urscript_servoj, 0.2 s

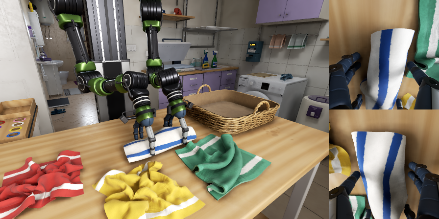R joints -19 13 91 -14 -67 -159, 590 -68 908, 0 -1 -100, -100 0 0, 108, tips 0 -63 146, 12 62 147, -12 62 147. L joints -19 13 91 -13 -66 -160, 592 72 909, 0 0 -100, 100 0 0, 104, tips 0 61 146, 12 -60 147, -12 -60 147. Torso joints 699. Base. Camera 1108 -289 1263, -80 47 -36, 51 86 0
servoj([-0.3394, 0.2297, 1.5915, -0.2429, -1.1645, -2.7796]) # right
rq_move(36) # right
set_thumb([0.000, -0.063, 0.146]) # right
set_index([0.012, 0.062, 0.147]) # right
set_middle([-0.012, 0.062, 0.147]) # right
servoj([-0.3269, 0.2272, 1.5958, -0.2278, -1.1542, -2.7945]) # left
rq_move(44) # left
set_thumb([0.000, 0.061, 0.146]) # left
set_index([0.012, -0.060, 0.147]) # left
set_middle([-0.012, -0.060, 0.147]) # left
set_torso([0.699])
set_base([0.000, 0.000, 0.0000])

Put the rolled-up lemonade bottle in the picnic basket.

servoj([-0.3404, 0.2280, 1.5710, -0.2458, -1.1429, -2.7724]) # right
rq_move(35) # right
set_thumb([0.000, -0.063, 0.145]) # right
servoj([-0.3256, 0.2251, 1.5789, -0.2291, -1.1357, -2.7912]) # left
rq_move(43) # left
set_index([0.012, -0.061, 0.147]) # left
set_middle([-0.012, -0.061, 0.147]) # left
set_base([0.000, 0.000, 0.0002])
